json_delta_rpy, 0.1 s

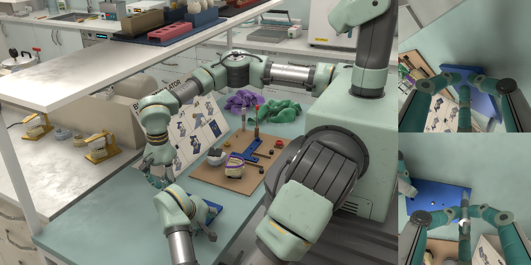R 518 98 110, 0 0 -100, 94 -33 0, 10, tips 0 -13 145, 12 6 146, -11 6 145. L 385 95 34, 11 -66 -74, -11 73 -67, 11, tips 0 13 146, 12 -7 146, -12 -6 147. Base. Camera -81 758 763, 50 -72 -48, -84 -54 -6

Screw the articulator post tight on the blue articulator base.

{"right": {"position": {"x": -0.5, "y": -0.8, "z": -0.2}, "rotation": {"roll": 0.0, "pitch": 0.0, "yaw": -11.1}, "grip": 0.00}, "left": {"grip": 0.15}}
